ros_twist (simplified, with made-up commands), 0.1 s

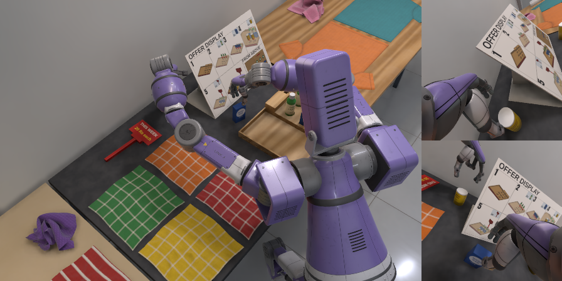R 580 114 124, 0 0 -100, 97 24 0, 41, tips 16 19 125, 24 75 125, 7 74 125, -10 40 66. L 712 351 149, 0 0 -100, -94 33 0, 70, tips 15 -4 124, 24 -90 125, 6 -89 126, -10 -40 66. Base. Camera -501 544 1256, 62 -17 -77, -31 -95 -3

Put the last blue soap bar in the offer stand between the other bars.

right_twist: {linear: {x: 0.000, y: 0.000, z: -0.052}, angular: {x: 0.00, y: 0.00, z: 0.00}}
right_gripper: {position: 0.041}
right_thumb: {thumb_x: 0.000, thumb_y: 0.000, thumb_z: 0.000}
right_index: {index_x: 0.000, index_y: 0.000, index_z: 0.000}
right_middle: {middle_x: 0.000, middle_y: 0.000, middle_z: 0.000}
right_ring: {ring_x: 0.000, ring_y: 0.000, ring_z: 0.000}
left_twist: {linear: {x: 0.000, y: 0.000, z: 0.000}, angular: {x: 0.00, y: 0.00, z: 0.00}}
left_gripper: {position: 0.070}
left_thumb: {thumb_x: 0.000, thumb_y: 0.000, thumb_z: 0.000}
left_index: {index_x: 0.000, index_y: 0.000, index_z: 0.000}
left_middle: {middle_x: 0.000, middle_y: 0.000, middle_z: 0.000}
left_ring: {ring_x: 0.000, ring_y: 0.000, ring_z: 0.000}
cmd_vel: {linear: {x: 0.000, y: 0.000}, angular: {z: 0.00}}
